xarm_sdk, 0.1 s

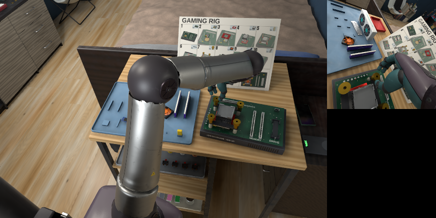R 556 -115 131, 0 -1 -100, 70 72 -1, 28, tips 15 25 124, 24 68 126, 6 68 125, -10 40 66, -21 39 60. Base. Camera -109 -193 774, 62 28 -73, 33 -94 -8
arm.set_servo_cartesian([556.3, -115.4, 130.7, -179.6, 0.7, 135.9])
arm.set_gripper_position(247)
arm.move_thumb(14.7, 25.1, 123.9)
arm.move_index(24.1, 68.0, 125.6)
arm.move_middle(6.4, 68.0, 125.4)
arm.move_ring(-9.8, 40.0, 65.6)
arm.move_little(-21.1, 38.9, 59.8)
base.move(0.0, 0.0, 0.0)

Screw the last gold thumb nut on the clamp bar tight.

arm.set_servo_cartesian([555.3, -116.6, 130.6, -180.2, 0.1, 146.4])
arm.set_gripper_position(248)
arm.move_thumb(14.2, 25.4, 124.0)
arm.move_index(24.1, 68.2, 125.7)
arm.move_middle(6.4, 68.1, 125.4)
arm.move_ring(-9.9, 40.2, 65.8)
arm.move_little(-20.7, 38.8, 59.8)
base.move(0.0, -0.1, 0.0)
